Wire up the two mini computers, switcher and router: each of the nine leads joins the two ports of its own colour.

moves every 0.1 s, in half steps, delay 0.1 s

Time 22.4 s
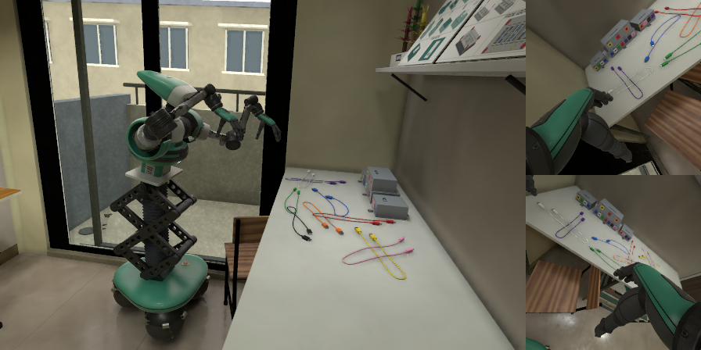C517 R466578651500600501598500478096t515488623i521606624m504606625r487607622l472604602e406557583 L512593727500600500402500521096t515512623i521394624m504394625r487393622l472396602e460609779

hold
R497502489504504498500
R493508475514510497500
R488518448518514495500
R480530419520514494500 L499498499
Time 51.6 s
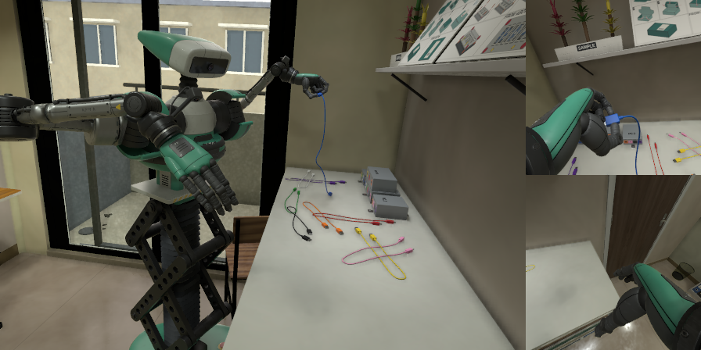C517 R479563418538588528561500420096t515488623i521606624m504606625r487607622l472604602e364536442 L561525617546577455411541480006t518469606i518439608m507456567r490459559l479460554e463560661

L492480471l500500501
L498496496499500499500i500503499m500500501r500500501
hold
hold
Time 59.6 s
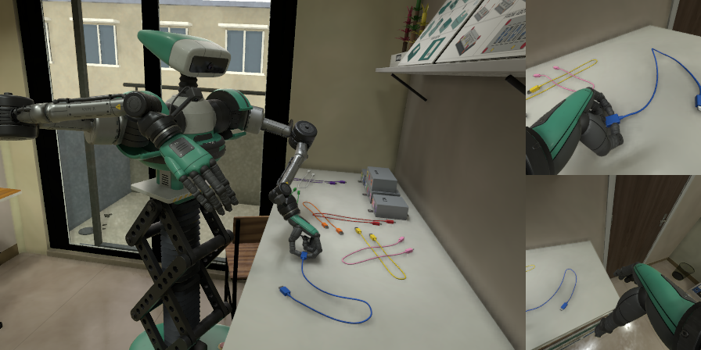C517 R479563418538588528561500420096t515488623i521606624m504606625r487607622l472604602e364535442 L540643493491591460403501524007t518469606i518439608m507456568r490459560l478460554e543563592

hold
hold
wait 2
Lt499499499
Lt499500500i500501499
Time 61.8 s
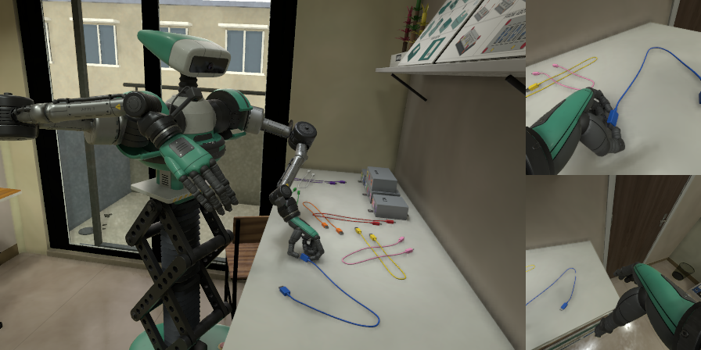C517 R479563418538588528561500420096t515488623i521606624m504606625r487607622l472604602e364535442 L540644494490591460403500523019t517477607i517430608m506456574r490460565l479461559e543564592

L499448516500494500500t500499500i500501500
L498442534499482501500t500499500e504472528
L498442552497472500500i500499500
L497452571497466500500
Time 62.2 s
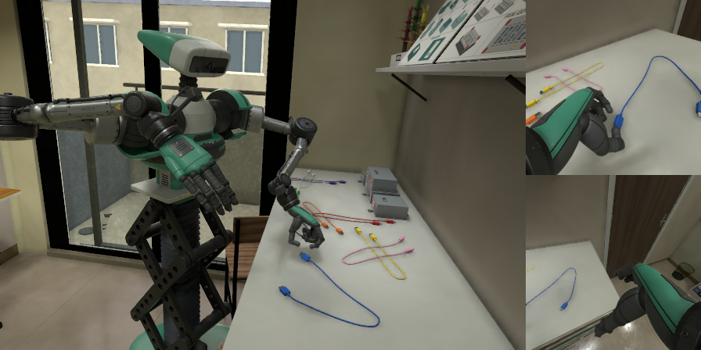C517 R479563418538588529561500420096t515488623i521606624m504606625r487607622l472604602e364535442 L540634497493591459401500517017t517475606i517432608m506456574r490460566l479461559e543560597

L498462585497464500500
L499474595497464500500e485492563
L500486598497464500500e483492563
L501500593497464500500e481500556
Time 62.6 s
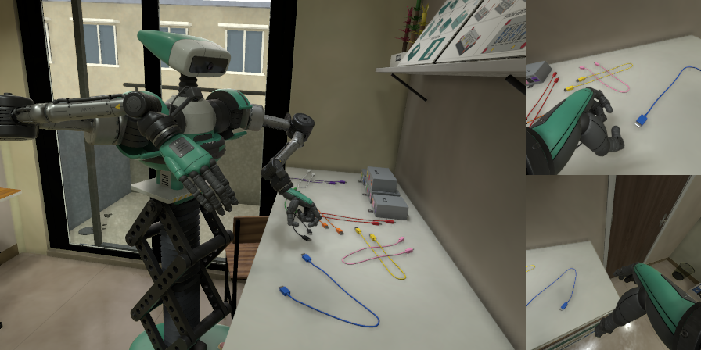C517 R479563418538588529561500420096t515488623i521606624m504606625r487607622l472604602e364535442 L540625515504590456400500491016t517475606i517431608m506456574r490460566l479461559e541557609

L502514583497464500500e482508546
L505524565499464499500
L508532548499464499500
L509538525499470499500
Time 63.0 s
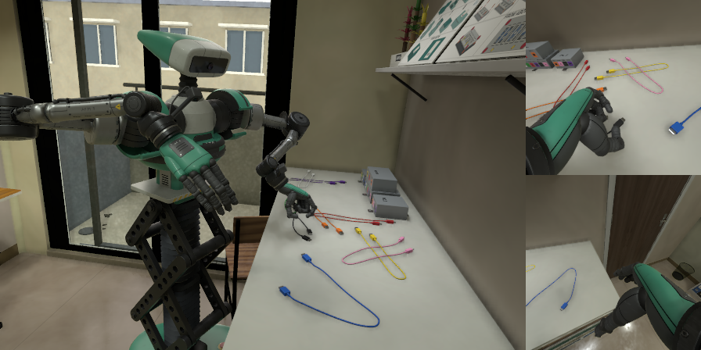C517 R479563418538588528561500420096t515488623i521606624m504606625r487607622l472604602e364535442 L541626532516589457406500465016t517475606i517431608m506456574r490460566l479461559e538558619

L509536505499476499500
L506524497500484500500
hold
hold
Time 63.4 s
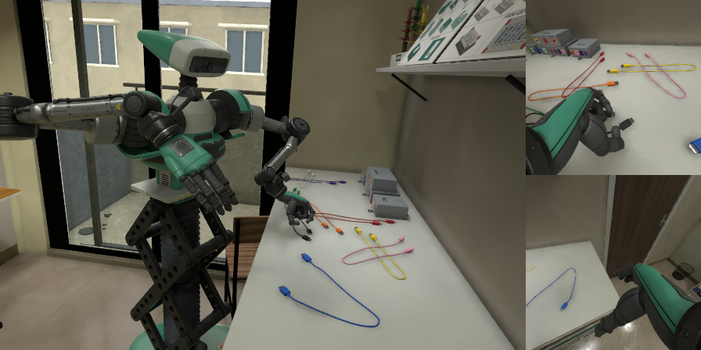C517 R479563418538588528561500420096t515488623i521606624m504606625r487607622l472604602e364535442 L543634535524588460414500449016t517475606i517431608m506456574r490460566l479461559e538564615

hold
L503518491t500497500i500503500
L506536484500502500500t500496499i500504499
L509540484t500498500i500502500e495528490
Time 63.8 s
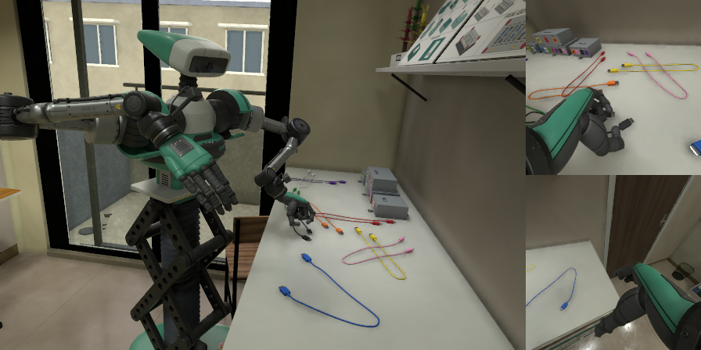C517 R479563418538588528561500420096t515488623i521606624m504606625r487607622l472604602e364535442 L543635535524588460414500448015t517474606i517432608m506456574r490460566l479461559e538564613

L507534487499502501500t500498499i500503499e490532499
L505528488t500494498i501506498m500500497r500500498l500500498e492526500
L505522491500502500500t500501500i500501500m499500500r500500501l500500501e494520497
L504514493t500502501i499498501m500500501l500500501
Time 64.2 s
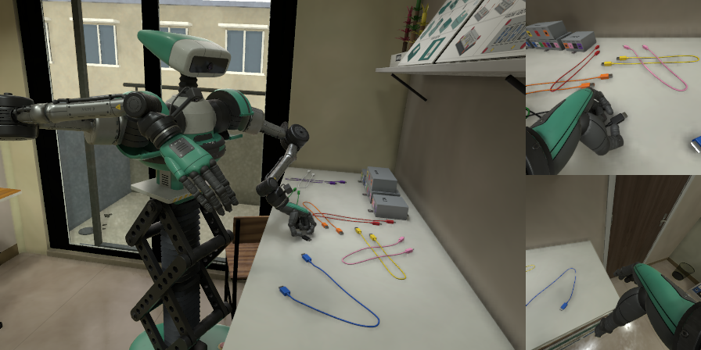C517 R479563418538588529561500420096t515488623i521606624m504606625r487607622l472604602e364535442 L545643531523588459414499450008t517470605i518437607m507456573r490460565l479461559e537571612

L501510496i499497501m500500502
L501504499
hold
hold
